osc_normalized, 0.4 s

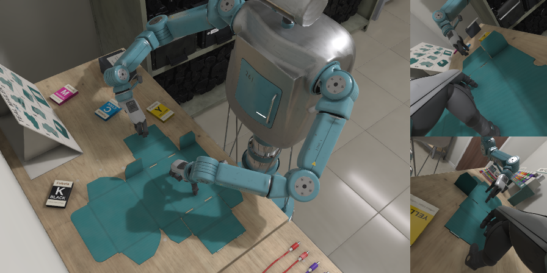R 480 -219 20, 1 7 -100, 9 99 7, 26, tips 16 18 107, 16 75 107, 6 44 75. L 479 50 13, 1 -1 -100, -17 99 -1, 69, tips 16 12 122, 16 -102 125, 6 -43 74. Base. Camera 919 648 1169, -42 -48 -77, -79 61 5

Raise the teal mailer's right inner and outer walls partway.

[-0.009, 0.040, -0.134, 0.000, -0.002, -0.028, 0.44, 0.000, 0.000, 0.000, 0.000, 0.000, 0.000, 0.000, 0.000, 0.000, 0.000, 0.000, 0.000, 0.000, 0.000, 0.000, -0.13, 0.000, 0.000, 0.000, 0.000, 0.000, 0.000, 0.000, 0.000, 0.000, 0.000, 0.000, 0.000]
